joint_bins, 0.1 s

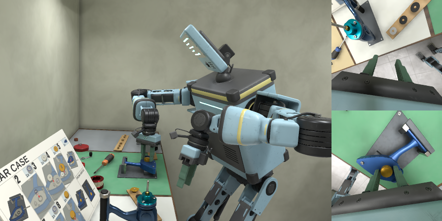R joints 107 40 -95 123 -100 85 51, 394 -143 72, -1 0 -100, 54 -84 -1, 38. L joints 125 64 -101 130 -104 80 10, 444 275 156, 29 2 -96, -81 -53 -26, 49. Torso joints 422. Base. Camera 868 918 540, -45 -87 -19, -89 45 7

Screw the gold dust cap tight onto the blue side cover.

129 128 127 128 129 127 84 87 128 128 128 128 128 128 128 114 128 128 128 128
